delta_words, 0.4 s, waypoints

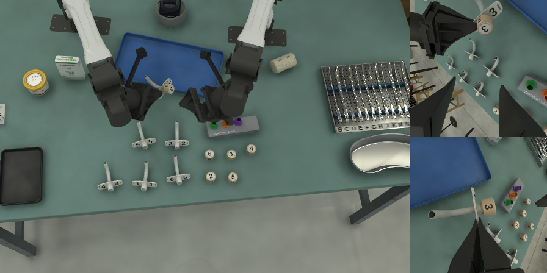R -84 1223 641, 65 75 14, 74 -56 -38, 2. L 16 1171 580, -60 78 -18, 75 62 22, 75. Camera 1341, 4 92 38, 100 -4 0

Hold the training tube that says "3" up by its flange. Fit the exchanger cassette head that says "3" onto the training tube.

R right 10 down 40 away 80 tipaway 9 cw 2 tipleft 10 close 2 L right 26 up 2 near 2 tipaway 0
